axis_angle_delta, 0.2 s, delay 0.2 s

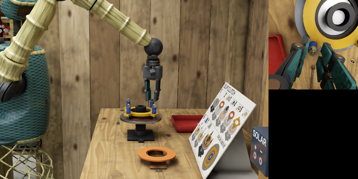R 753 -108 173, 0 0 -100, -98 22 0, 25. Base. Camera 881 -1688 512, -13 97 -19, 99 14 1

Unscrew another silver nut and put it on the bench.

gripper: 0.0
base: 0.0 0.0 0.0
